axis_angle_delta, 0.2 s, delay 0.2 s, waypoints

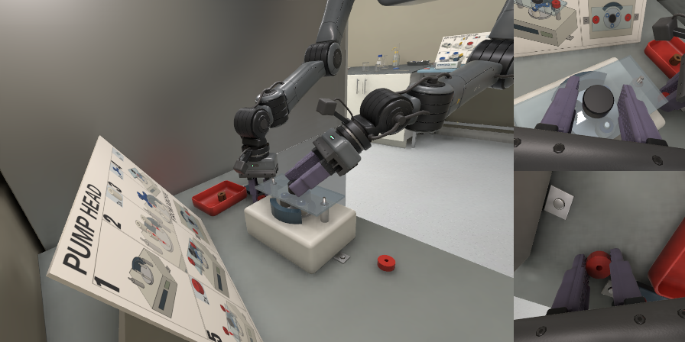R 576 -162 836, 0 0 -100, 59 -81 0, 27. L 616 3 952, 65 -50 -57, -61 -79 -1, 46. Base. Camera 963 338 1199, -55 -73 -41, -76 64 -12

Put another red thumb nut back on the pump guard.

right position: 0.0 0.0 1.5; rotation: 0.00 0.00 1.00 8.6; gripper: 1.9
left position: -0.4 0.3 2.0; rotation: -0.01 0.27 0.96 0.8; gripper: 4.2
base: 0.0 0.0 0.0
